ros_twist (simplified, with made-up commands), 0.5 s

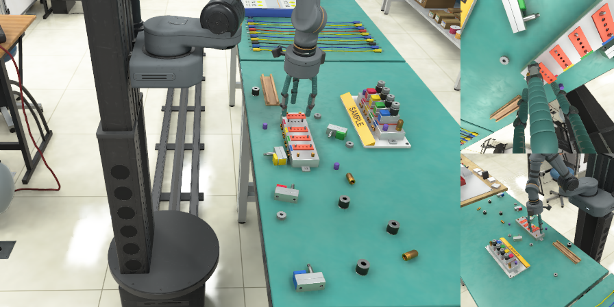R 439 -57 63, 1 14 -99, -2 -99 -14, 68. Base. Camera 156 -1263 759, 6 81 -58, 100 -5 3

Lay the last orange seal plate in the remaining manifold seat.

twist: {linear: {x: 0.001, y: -0.002, z: -0.014}, angular: {x: 0.01, y: 0.02, z: 0.00}}
gripper: {position: 0.063}
cmd_vel: {linear: {x: 0.000, y: 0.000}, angular: {z: 0.000}}
